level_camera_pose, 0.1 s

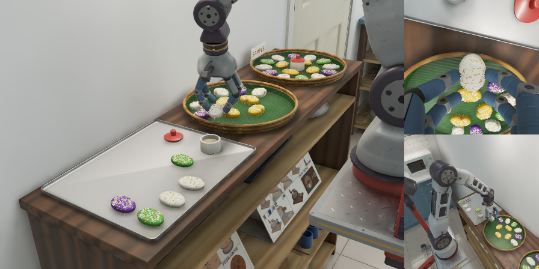R 31 472 1079, 5 98 17, -94 0 34, 31, tips 18 -22 146, 18 25 147, -18 24 146, -18 -23 146. Camera 544, -1 46 89, 100 3 0
R508618520505598517406500534031t500500500i500500500m500500500r500500500

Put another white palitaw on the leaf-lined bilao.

R509621525508598516412500548028t500501500i500498500m500501500
